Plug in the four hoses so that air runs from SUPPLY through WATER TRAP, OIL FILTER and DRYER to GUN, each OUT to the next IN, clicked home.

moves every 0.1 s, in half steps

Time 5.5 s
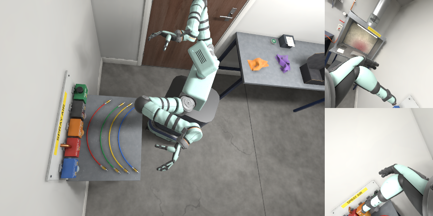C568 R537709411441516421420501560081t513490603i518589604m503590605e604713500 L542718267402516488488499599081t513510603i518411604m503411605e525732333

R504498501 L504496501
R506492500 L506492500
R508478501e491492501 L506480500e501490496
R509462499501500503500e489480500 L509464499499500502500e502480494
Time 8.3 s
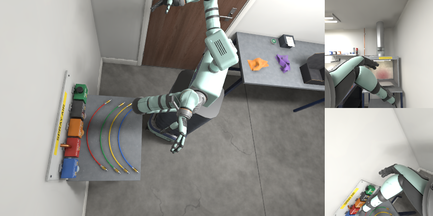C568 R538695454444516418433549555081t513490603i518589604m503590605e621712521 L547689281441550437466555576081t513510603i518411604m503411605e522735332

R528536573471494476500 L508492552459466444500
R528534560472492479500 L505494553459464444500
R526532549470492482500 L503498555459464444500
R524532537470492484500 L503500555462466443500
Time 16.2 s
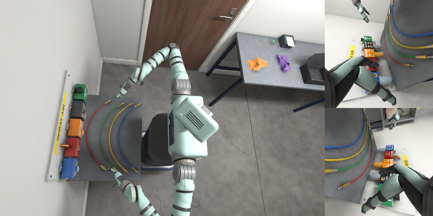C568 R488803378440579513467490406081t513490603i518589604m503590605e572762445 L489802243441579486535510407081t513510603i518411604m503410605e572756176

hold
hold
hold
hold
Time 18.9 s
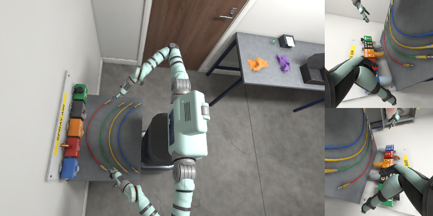C568 R487803378440579513467490406081t513490603i518589604m503590605e572763445 L489802243441579486535510407062t513510603i514411604m505461574e572756176

hold
Lm500502494
Lm500500496
hold
Ri499500500m500490501
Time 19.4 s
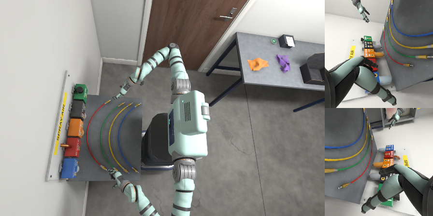C568 R487803378440579513467490406081t513490603i518589604m503590605e572763445 L489802243441579486535510407060t513511603i513412604m505463563e572756176

Ri497500500m500463490
Ri496500500m501450470
Ri496500500m502460461
Rm502480468
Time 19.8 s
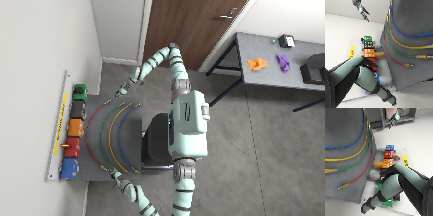C568 R487803378440579513467490406062t513490603i514589604m505539574e572763445 L489802243441579486535510407060t513511603i513412604m505463563e572756176

hold
Rm500498494
Rm500500496
R500500500500504500500t500505501i500495501m500500497 L500500502500496500500t500495501i500505501
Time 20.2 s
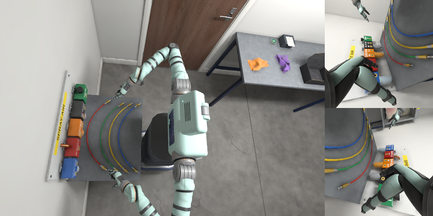C568 R487803378440579513466490406060t513489603i513588604m505537564e572763445 L489803243441579486536510407060t513511603i513412604m505463563e572756176

R496506498500514500500t500509500i500490496 L498506506500486500500t500491500i500510496
R490516496500526500500t500511496i500488492 L492516512500472500500t500489496i500512493
R484524496500538498500t500513489i500490489 L486526516500458498500t500487489i500510489
R480530496498548496500t500512487i500491488 L482530520502450496500t500488487i500509488
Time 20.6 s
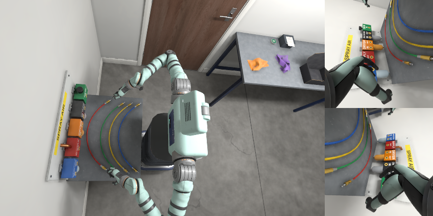C568 R485807378446580526446491416038t513504598i513573597m505537562e570776440 L487808245447580473557510419038t513496598i513427597m505463563e570773180

R476530494498552496500t500511490i500490493 L482530522502446496500t500489490i500510493
R476530494496552496500t501511494i501490496 L482530522504446496500t501489495i501510496
R478532496494550494500t501511498i501491499 L482530522506446496500t501489498i501509499
R480532496494550494500t501506499i501495500 L484530520506446494500t501494499
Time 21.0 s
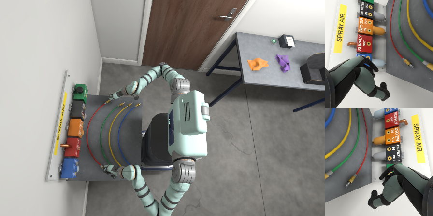C568 R480815377463583541418491444020t514517591i514561591m505537562e563796427 L483815249465584458585510449020t514483591i514439592m505463563e561796196

R480532496492550494500i500496500 L484532520508448494500
R480532496488550494500 L482532518512448494500
R480532498486550494500i500499500 L484532516514448494500
R480532498486548494500t500501500 L484532516514450496500t500499500
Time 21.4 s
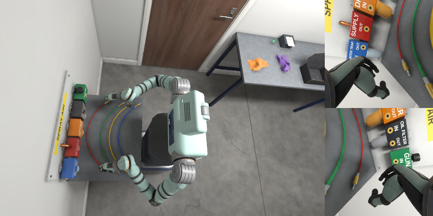C568 R475823377483589543402492480017t514518590i514559592m505537562e558809411 L479823253486589456599508487017t514482590i514441592m505463563e556811216

R482532500484548496500t500502500i501496499 L486532516516450496500t500498499i501504498m500500499
R484532500482548498500t500501500i500501500 L486534514518450498500t499500500i500501500m500501500
R484532500480546500500t500501500i500501500 L488534510520450500500t500498499i500503499e495518568
R486530502478544502500 L490532508520452504500t500499501i499498501e495512556
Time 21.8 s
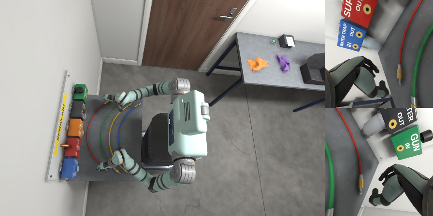C568 R472831377499595532402493516015t514520590i514559591m505537562e555816396 L477831256502595468596506526014t514480590i514443591m505464563e554817234

R488530502478544504500 L490532508520456506500e494506540
R492526502480536504500 L492528506518462506500m500499500e490500516
R494520500484524504500 L496522504516474506500i500499500e492496500
R498514500490512504500 L498514502512488504500
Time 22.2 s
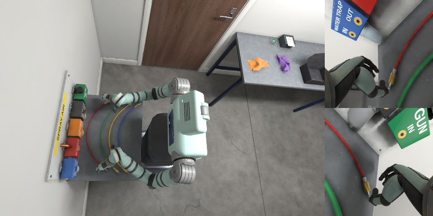C568 R470837377503598518408495540015t514520590i514559591m505537562e555818388 L475837258505598481587505549015t514480591i514441592m505463562e553818239

R500504500 L500504500506496502500
R502500502498502502500
hold
L502498500
hold
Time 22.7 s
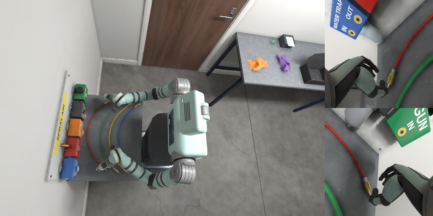C568 R470838377502599517409495541015t514520590i514559591m505537562e555818388 L475838258505598483587505550015t514480591i514441591m505463563e553818239

hold
R490506490 L492508508
R480518482502500500500 L482520516500498500500
R482528484 L482530514
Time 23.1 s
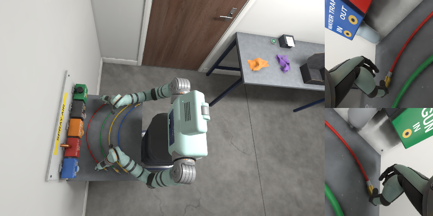C568 R467841374502598518409495541015t514520590i514559591m505537562e553818387 L472841260505598483586505551015t514480591i514441591m505463563e551817240

R490536490 L488536508500498500500
R496534496500502500500 L496534504
R500530498 L500528502500500502500
R502518498e498496510 L502518500
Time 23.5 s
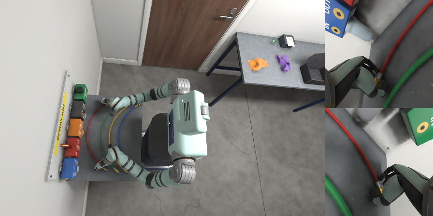C568 R465849373503598518409495542015t514520590i514559591m505537562e553817386 L470849261505598482586505551015t514479591i514441591m505463563e551817240

R502506500e498496510 L502508500
R502502500 Lt500501500
hold
R500502500
Rt500499501
Rt500502501i500497500 Lt501499501i500502500
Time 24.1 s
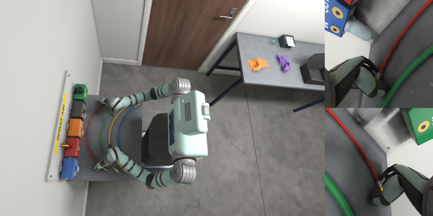C568 R466849373503598517409495542015t514520590i514559591m505537562e552817388 L471849261504598483586505551015t514479589i514441591m505463563e551817239

R502496500t500504501i500495500 L502498500t501496501i501505500
R502492500 L502492500
R500492500i501495500 Li501505501
Rt501502500i501495500 Lt500497500i500504500
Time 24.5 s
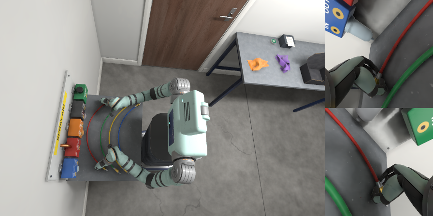C568 R465848374503598517409495542008t514524591i515553591m505536562e552817387 L470849261505598483586505551008t515476590i515447592m505463563e551817240

Rt501502500i501495500 Li500505500
Rt500502500i500495500 Lt500498500i500505500
Rt500503500i500495500 Lt500499500i500503500
Rt500503500i500497500 Lt500499499i500503498m500500499
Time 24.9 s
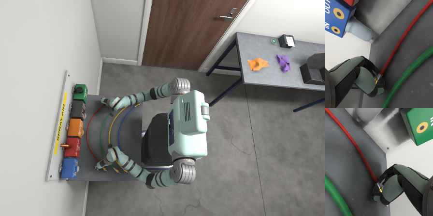C568 R465848373503598517409495542004t515526591i515549592m505536562e552817387 L471848261505598482586505551005t515474591i515451592m505463563e551817240

Rt500501499i500498499 Lt500496498i501504497m500500497
Rt500505497i501494496m500500498 Lt500497498
Rt501509495i502491494m500500497 Lt501495498i501504498m500500497
Rt501511494i502488493 Li501504499m500500497
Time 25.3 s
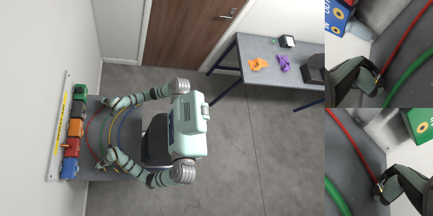C568 R465848373503598517409495542002t515527590i516547591m505536560e552817387 L471848261505598482586505551003t515473589i516452590m505463559e551817240

Rt501511495i502489495m500500497
Rm500500497 Lt500495499i500505499m500500497
Li500506498
R502496500t502512495i501489494m500500497 Lt501494498i501506497m500500498
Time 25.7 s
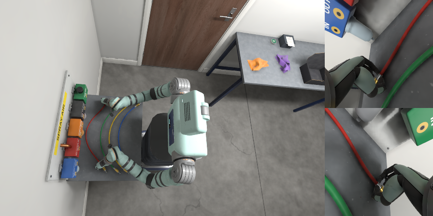C568 R465848373503598517409495542001t513528590i517546591m505537557e552817387 L471848261505598482586505551002t514472590i515453592m505463556e551817240

R502486500500498500500 L502486498t501493498i501507497m500500498e494498496
R502472500500496500500 L502472500500502500500t501492497m500500498e492498496
R504444498500486500500m500500498 L502446500500516500500m500500498e494496486
R506416498500470500500 L502414498500536500500i502508496m500499498e492490470
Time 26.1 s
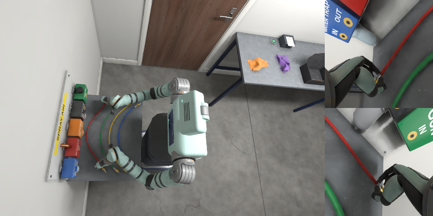C568 R466839373501598517406495534001t513528590i516546592m505537555e552817388 L470840261503598482590505543002t515472590i515453592m505463554e550816238

R510400496500460500500 L504398496500546500500t501492496e488484462
R512396496500458500500t503513494m500501498 L506396494500548500500t501491496i502510495e484482462
R514398494500460500500 L506398494500548500500t501489495i501511494e478480466
R516400490500460500500 L504398494500548500500t502488495i501512493e472476472
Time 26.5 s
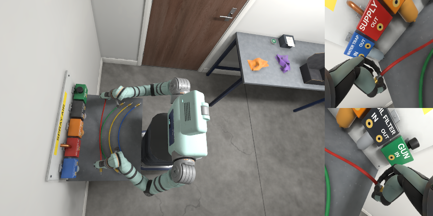C568 R468817372495598517400495504001t514528590i516546592m505537553e549814393 L471817260496598482600506508001t514471590i517453592m505462553e547813230

R512410484500456500500 L502408506500548500500e466474480
R506426478500454498500 L500422522502548500500
R502448476498454498500 L498446534502548498500t502488494
R498470476498452500500 L494470540502546498500
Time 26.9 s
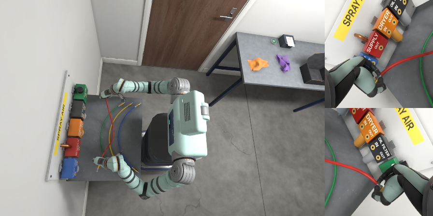C568 R469804367490599514405495469001t514528590i516546592m505538552e542810395 L470803265490598485596505471001t514471590i515453592m505462553e540807226

R494484478498452500500 L494486544502546500500
R494492476498452498500 L494496546502548500500
R492496476498452500500 L494500546502548498500
R492498476498452500500e486490500 L494500544502548498500
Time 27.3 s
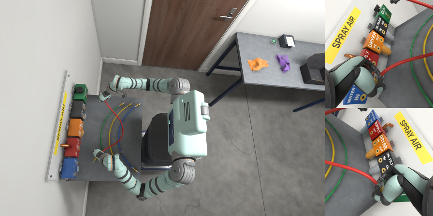C568 R466803362486599509423495437001t514528590i516546592m505538552e539806399 L468803276487599490579504439001t513471590i515453592m505462553e535804225

R490502478498454498500e482490496 L494500546502548500500
R490502478498454498500e478488496 L492500546504548500500
R490504478498452500500 L492502544502548498500
R488506478498452500500 L492500544502548498500e474486526
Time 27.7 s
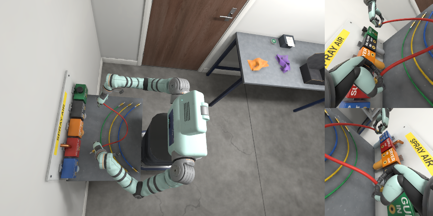C568 R464804357485599503450495413001t514528590i516546592m505538552e535804398 L466804286486599497552505414001t513471590i515453592m505462553e530801228

R486508480500452500500 L492502544502546498500e474486532
R486508482500452500500 L490504544502546500500e472484532
R486508484498452500500 L488508544500548500500e468480534
R486510484498454500500 L484510542500548500500e468476538
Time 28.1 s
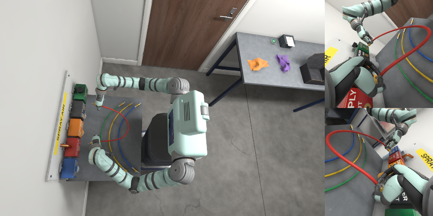C568 R460807353486599497485495401001t514528590i516546592m505538552e528800396 L463806296487599502518505402001t513471590i515453592m505462553e524797235

R482516482500462500500 L478516544502538500500e470478546
R478520480502476500500 L469526550500524500500e473482554
R480518484502488500500 L472528544500512500500e479484550
R484512488 L478520530e486484532
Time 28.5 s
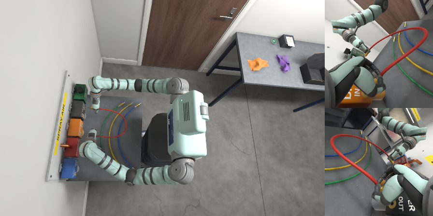C568 R455812349487599495502495400001t514528590i516546592m505538552e523796391 L456812306488599505501505400001t513471590i515453592m505462553e518793245

R492506492 L486510516500500502500e490486510
Le492490498
L502498500
hold
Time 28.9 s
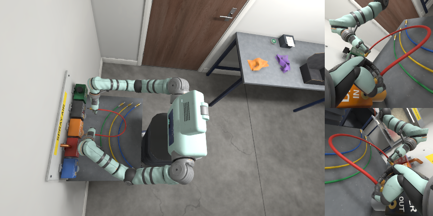C568 R454813348487599495501495400001t514528590i516546592m505538552e522796389 L455813307488599505501505400001t513471590i515453592m505462553e517791246

hold
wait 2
L502496498
hold
L504494496
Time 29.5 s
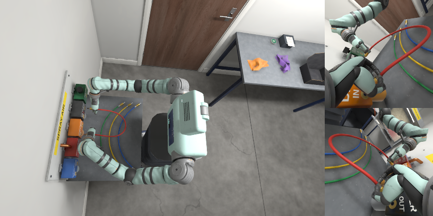C568 R454813348487599495501495400001t514528590i516546592m505538552e522796389 L454813307488599505501505400001t513471590i515453592m505462553e517791246

hold
hold
R496496498 L496496498
R492496498 L492496496
